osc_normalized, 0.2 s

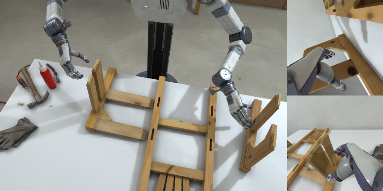R 501 -277 1050, -1 71 -70, 100 1 0, 77, tips 15 0 124, 21 93 126, 4 93 126, -13 93 122, -27 94 107. L 513 525 919, 18 91 -37, -98 18 -2, 96, tips 15 12 123, 21 -106 124, 4 -106 125, -13 -107 122, -28 -104 102. Base. Camera 1133 150 1887, -54 -12 -83, -22 98 0

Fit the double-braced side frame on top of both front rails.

[0.000, 0.000, 0.000, 0.000, 0.000, 0.000, -0.62, 0.000, 0.000, 0.000, 0.000, 0.000, 0.000, 0.000, 0.000, 0.000, 0.000, 0.000, 0.000, 0.000, 0.000, 0.000, 0.007, 0.051, -0.031, 0.047, 0.015, -0.001, -1.00, 0.000, 0.000, 0.000, 0.000, 0.000, 0.000, 0.000, 0.000, 0.000, 0.000, 0.000, 0.000, 0.000, 0.000, 0.000, 0.000, 0.000, 0.000]
